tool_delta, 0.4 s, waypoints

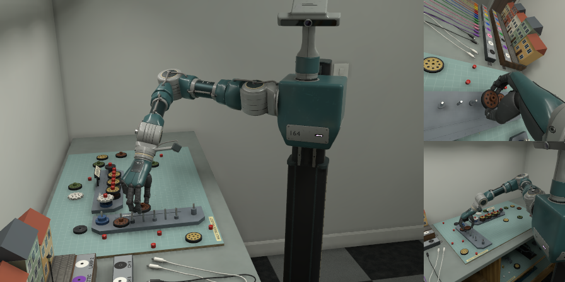R -222 623 1233, 0 100 0, -35 0 -94, 43, tips 14 17 124, 24 75 125, 6 74 125, -10 42 59, -22 40 53. Base. Camera 702, 0 32 95, 100 1 0

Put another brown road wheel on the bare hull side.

R500501509500500500485t500507499i500495500m500499500r500500500l501500501 B500500500
